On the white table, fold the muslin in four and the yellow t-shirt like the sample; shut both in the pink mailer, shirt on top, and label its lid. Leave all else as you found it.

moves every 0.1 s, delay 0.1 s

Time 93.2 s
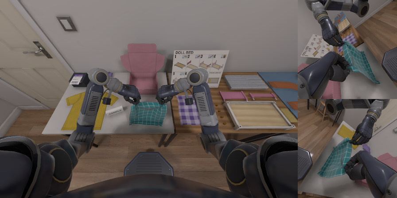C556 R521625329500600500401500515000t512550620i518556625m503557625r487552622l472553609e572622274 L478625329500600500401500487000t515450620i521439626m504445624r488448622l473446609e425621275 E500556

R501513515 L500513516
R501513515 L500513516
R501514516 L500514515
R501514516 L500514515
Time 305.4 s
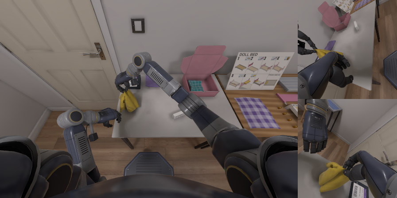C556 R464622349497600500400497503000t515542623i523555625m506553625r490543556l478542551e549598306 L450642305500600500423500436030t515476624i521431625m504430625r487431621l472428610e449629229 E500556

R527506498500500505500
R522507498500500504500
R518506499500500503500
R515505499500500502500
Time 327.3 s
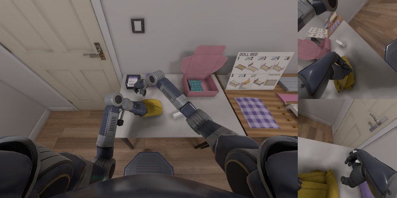C556 R485648363500600501418500557042t514518624i524575625m506575625r491541566l479539559e558612294 L487652321499599515400500497000t511453623i522455624m504444626r487453622l472452610e450631248 E500556

R498502496500514500500 L501498490505498500500
R498503495500514500500 L501498491505499500500
R498504496500514500500 L501499491505499500500
R499504497500513500500 L501499491505499500500
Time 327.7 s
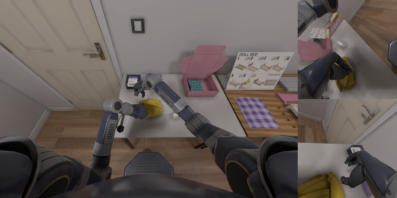C556 R484650362500600500432500573042t514518624i524575625m506575625r491541566l479539559e557615291 L488651318499597522400500495000t511453623i522455624m504444626r487453622l472452610e447631241 E500556

R499504497501512500500 L501499491505499500500
R499504497501512499500 L501499492504499501500
R499503497500509499500 L500499494503499501500
R500501498500505500500 L500499496502499500500
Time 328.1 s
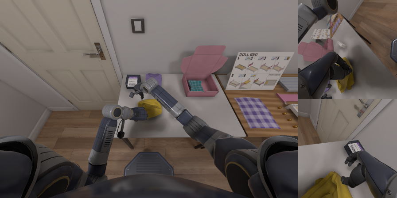C556 R483652361500600501447500585042t514518624i524575625m506575625r491541566l479539559e555617288 L488651315498596529400500493000t511453623i522455624m504444626r487453622l472452610e444630234 E500556

hold
hold
R500500499500500500500
hold
hold
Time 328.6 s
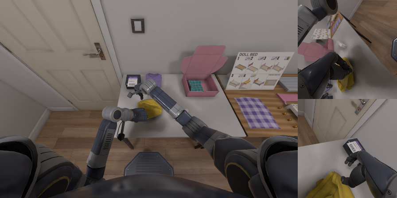C556 R483652361500600500451500587042t514518624i524575625m506575625r491541566l479539559e554617288 L488651314497595530400500492000t511453623i522455624m504444626r487453622l472452610e443630232 E500556

Rt501501500
R501501498
R501503497t500502500i500499500m500498500
R501505497t500504499r500500499
R501505498t500501500r499500500
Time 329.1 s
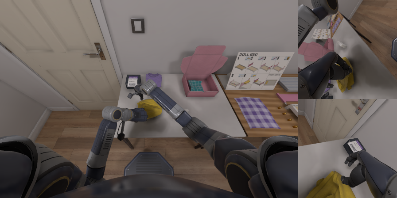C556 R483653360500600500451500587040t515519624i524575625m506574625r491541566l479539559e554618287 L488651314497595530400500492000t511453623i522455624m504444626r487453622l472452610e443630232 E500556

R501505498t500505499i499498500m500498499
R501505497t500500501i500499500m500499500
R502505497t500503500i500499500m500498500
R501504497t500500501i500499501
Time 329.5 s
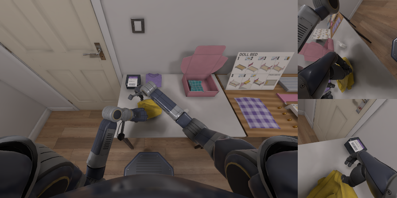C556 R484656360500600500451500587036t515522624i524573625m506573625r490540566l479539560e554619286 L488651314497595530400500492000t511453623i522455624m504444626r487453622l472452610e443630233 E500556

R501504497t500505499i500498500m500498499
R501505498t501513497i499493499m500494498r500500497l500501498
R501505498t500499500i500498500m500500501r501500500l500501500
R501505498t500497501i500498500m500499501r500500501
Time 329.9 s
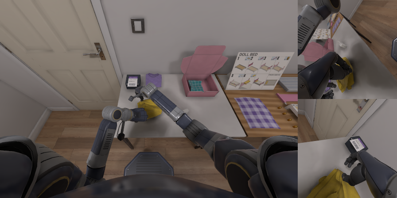C556 R484658359500600500451500587023t516531623i523569625m506568624r490541565l479539558e555620284 L488651314497595530400500492000t511453623i522455624m504444626r487453622l472452610e443630233 E500556

R501505498t500498501r500500501
R501505498499500500500t500498500i500501500m500501500
R500505498t500499500i500500501m500500501
R500505498m500500501
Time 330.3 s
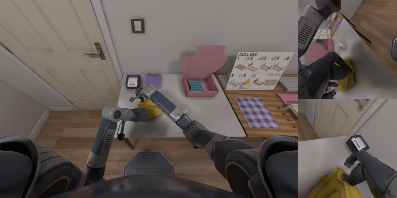C556 R484661358500600500451501587028t515526624i523569625m506570625r490540566l479540559e555620284 L488651314497595530400500492000t511453623i522455624m504444626r487453622l472452610e443630233 E500556

R501505498i500499500m500499500
R501505498
R500505499
R500505499
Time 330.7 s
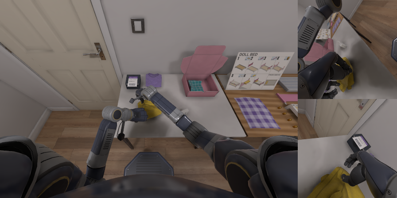C556 R484663358500600500451501587029t515525624i523568625m506569625r490540566l479540559e555621283 L488651314497595530400500492000t511453623i522455624m504444626r487453622l472452610e443630233 E500556

R501505499
R501505498
R501505498
R500505498
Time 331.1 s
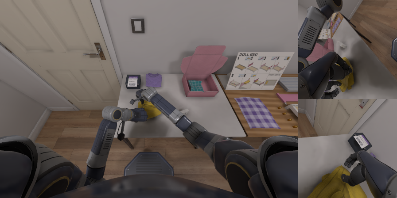C556 R485666358500600500451501587029t515525624i523568625m506569625r490540566l479540559e555621282 L488651314497595530400500492000t511453623i522455624m504444626r487453622l472452610e443630233 E500556

R500505499
R500505499
R501505499
R501505499
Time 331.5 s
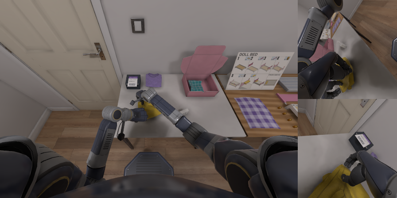C556 R485668358500600500451501587029t515525624i523568625m506569625r490540566l479540559e555621282 L488651314497595530400500492000t511453623i522455624m504444626r487453622l472452610e443630233 E500556

R500504499
R500502499
hold
Rt500500501
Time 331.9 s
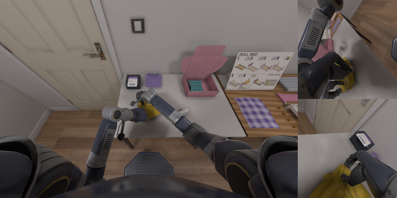C556 R485670358500600500451501587029t515525624i523568625m506569625r490540566l479540559e554621281 L488651314497595530400500492000t511453623i522455624m504444626r487453622l472452610e443630233 E500556

hold
Ri500499500m500499500
R500500500t500508498i500495499m500495499r500500499l500500499
R499500501t501514496i499492498m500492498r500500497l500500497
Rt501518495i499490498m500491497l501500497
R499499501t502517494i499491498m500491497r500500497
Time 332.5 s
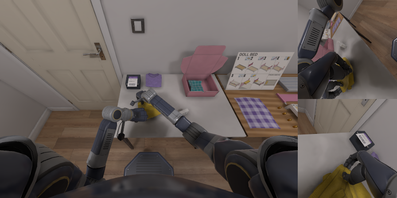C556 R484670358500600500451501587012t516535622i523562624m506562624r490540564l478540557e554621282 L488651314497595530400500492000t511453623i522455624m504444626r487453622l472452610e443630233 E500556

R499499501t501512496i499493498r500500497l501501498
R499499501t501508497i500494498m500494498l501500498
R499499501t501506498i500495499m500496499r500500497l500500498
Rt501507498i499494499m499495499l500500498
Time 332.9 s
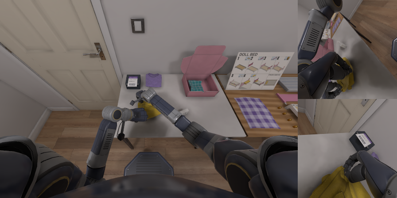C556 R484670359500600500451501587000t517545620i523557623m506556622r490540561l479540555e554621282 L488651314497595530400500492000t511453623i522455624m504444626r487453622l472452610e443630233 E500556

R499499500r500501497l500500498
R499499501t501509497i499492498m500494499l500501498
R499499501r500501498l500501498
R499500501t501512495i499491497m500493497r500501498
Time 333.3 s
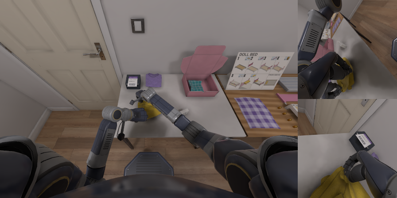C556 R484670360500600500451501587000t517544621i523556624m506554623r490541558l478541552e554620283 L488651314497595530400500492000t511453623i522455624m504444626r487453622l472452610e443630233 E500556

R499500501i498491497l500501499
R499499501t501515494i498490496m499492496r499501499
R499499501r499502499
Ri499489496
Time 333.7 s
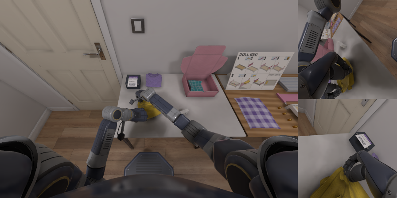C556 R483670360500600500451501587000t517545621i523556625m506554623r490542556l478542551e553620284 L488651314497595530400500492000t511453623i522455624m504444626r487453622l472452610e443630233 E500556

R500499500t501515493r500501500
Ri498489496m500492497
Rt501516493
Ri497489496
Rt501517493m499492496
Ri497488495
Rm499491496
Rt501517492
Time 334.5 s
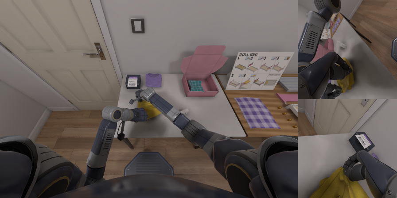C556 R483670361500600500451501587000t517545622i523555625m505552624r490543556l478542551e553620284 L488651314497595530400500492000t511453623i522455624m504444626r487453622l472452610e443630233 E500556

Ri498487495
R500498499
R500496500
R501494500t501518492
R501493500
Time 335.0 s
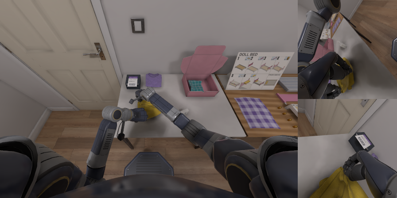C556 R483669361500600500451500587000t517545622i523555625m505551624r490543556l478542551e553620284 L488651314497595530400500492000t511453623i522455624m504444626r487453622l472452610e443630233 E500556

R501493500
R500492500
R500492500m501491495
R500492500
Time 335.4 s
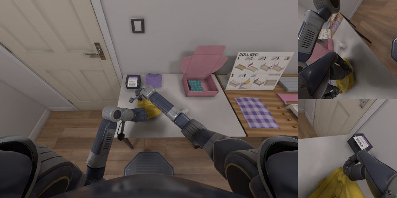C556 R483666361500600500451500587000t517545622i523555625m505552624r490543556l478542551e553619285 L488651314497595530400500492000t511453623i522455624m504444626r487453622l472452610e443630233 E500556

R500493500t501518491i497486494m500491495
R500493499
R500494499
R501496500t501519491
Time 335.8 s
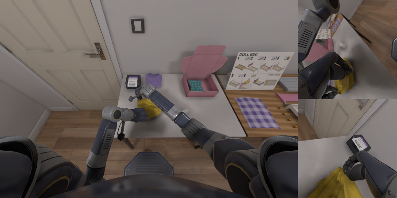C556 R483663361500600500451500587000t517545622i523555625m507552624r490543556l478542551e553619286 L488651314497595530400500492000t511453623i522455624m504444626r487453622l472452610e443630233 E500556

hold
hold
R500498499
R501497500500499500500 L501499499
R501496501500498500500 L501499499501500500500
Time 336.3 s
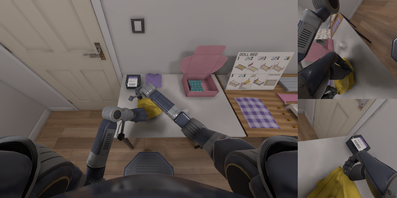C556 R483662362500600500451501587000t517545622i523555625m507552624r490543556l478542551e553619286 L488651314497595530400500492000t511453623i522455624m504444626r487453622l472452610e443630233 E500556

R502495502500497500500 L502498499
R502493503501496501500e505496506 L502497498
R502491504501496501500 L502496499
R503489505500495500500 L502495499
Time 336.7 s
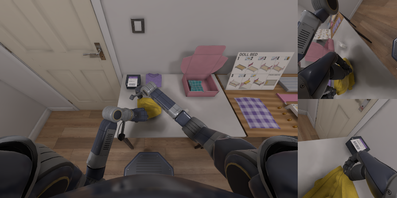C556 R483660363500600500447500585000t517545622i523555625m507552624r490543556l478542551e554618287 L488650314498595531400500492000t511453623i522455624m504444626r487453622l472452610e443630232 E500556

R504488505500495500500 L503494498
R504487505500495500500 L503493498
R504487504500495500500 L503491498
R504486504500495500500 L503490498
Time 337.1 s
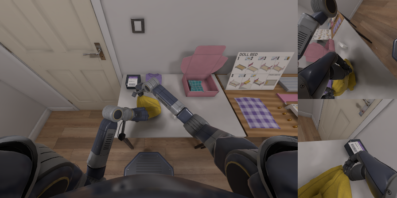C556 R485655365500600500441500581000t517545622i523555625m507552624r490543556l478542551e556615290 L489648314497595531400500492000t511453623i522455624m504444626r487453622l472452610e443630234 E500556

R504485504500495500500 L503490499
R505485504500495500500 L503490499
R505484504500495500500 L503490499
R505483504500494500500 L503489498
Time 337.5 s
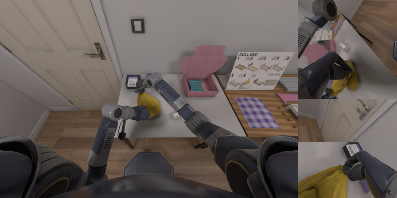C556 R487649368500600500435500576000t517545622i523555625m507552624r490543556l478542551e557613293 L490644314498595531400500492000t511453623i522455624m504444626r487453622l472452610e444631236 E500556

R505483503500494500500 L503488498
R505483503501495500500 L503488498
R505482503501495500500 L504487498
R505480504501495499500 L504485498
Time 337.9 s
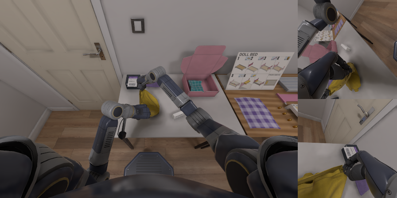C556 R489642369500600501429500570000t517545622i523555625m507552624r490543556l478542551e558610296 L492639313497595531400500492000t511453623i522455624m504444626r487453622l472452610e445631239 E500556

R506480503501495499500 L504484499
R506479503502495499500 L504483499
R507478503502495499500 L504481498
R507476502501495499500 L504479498
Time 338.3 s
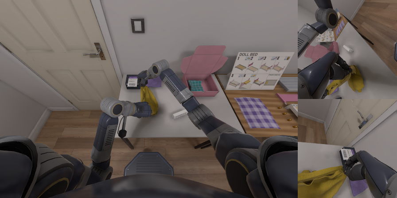C556 R491634371501600503424499565000t517545622i523555625m507552624r490543556l478542551e560607299 L493632313498595531400500492000t511453623i522455624m504444626r487453622l472452610e448631244 E500556

R507476502501495499500 L504478498
R507475503501495499500 L505478498
R507475503501495499500 L505477498
R507475502501495499500 L505476498
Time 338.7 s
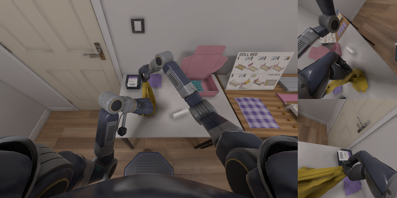C556 R494623373502600505419499559000t517545622i523555625m507552624r490543556l478542551e561602303 L495623313497595531400500492000t511453623i522455624m504444626r487453622l472452610e452631252 E500556

R507475501502495499500e506485510 L504477498
R506479501501496499500 L504480498
R505483501501497499500 L503484498
R504488500 L502489499
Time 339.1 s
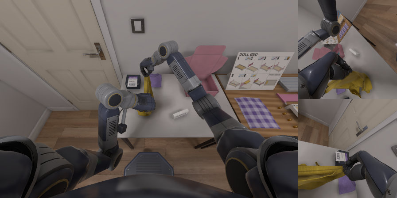C556 R497613374504600507415499553000t517545622i523555625m507552624r490543556l478542551e563597306 L497613312497595531400500492000t511453623i522455624m504444626r487453622l472452610e457628262 E500556

R502492500500499500500 L501493499
R501496499500499500500 L500496499
hold
hold
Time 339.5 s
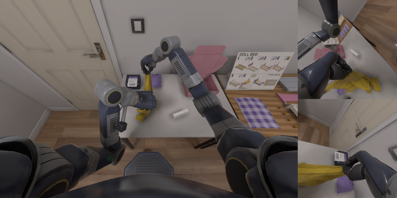C556 R498610375504600507414499551000t517545622i523555625m507552624r490543556l478542551e563595307 L498610312497595531400500492000t511453623i522455624m504444626r487453622l472452610e459627266 E500556

hold
hold
hold
hold
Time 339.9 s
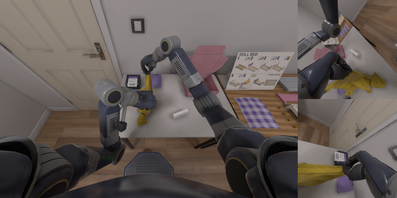C556 R499610375504600508414499551000t517545622i523555625m507552624r490543556l478542551e563595307 L498610312497595531400500492000t511453623i522455624m504444626r487453622l472452610e459627266 E500556

hold
hold
hold
hold
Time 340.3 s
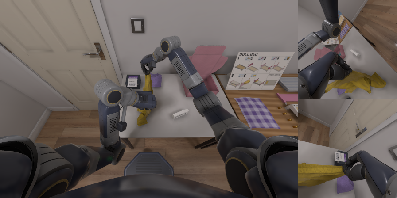C556 R499610375504600507414499551000t517545622i523555625m507552624r490543556l478542551e563595307 L498610312497595531400500492000t511453623i522455624m504444626r487453622l472452610e459627266 E500556

hold
hold
hold
hold
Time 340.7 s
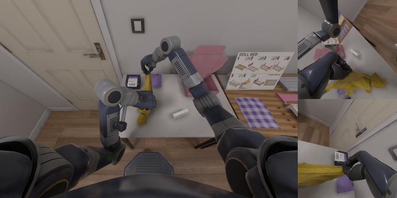C556 R499610375504600507414499551000t517545622i523555625m507552624r490543556l478542551e563595307 L498610312497595531400500492000t511453623i522455624m504444626r487453622l472452610e459627266 E500556

hold
hold
hold
hold
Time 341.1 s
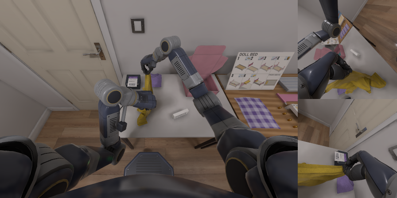C556 R499610375504600507414499551000t517545622i523555625m507552624r490543556l478542551e563595307 L498610312497595531400500492000t511453623i522455624m504444626r487453622l472452610e459627266 E500556

hold
hold
hold
hold
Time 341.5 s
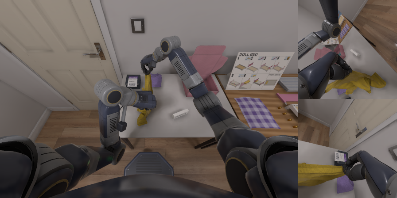C556 R499610375504600507414499551000t517545622i523555625m507552624r490543556l478542551e563595307 L498610312497595531400500492000t511453623i522455624m504444626r487453622l472452610e459627266 E500556

R499496499 L499496498501500499500
R497492498501500499500 L498492497e492498509
R495486497 L496486496502500498500e480496520
R494481496502500499500 L494482496502500497500e474494525
R493479496502500499500 L493480495502500497500e474490527
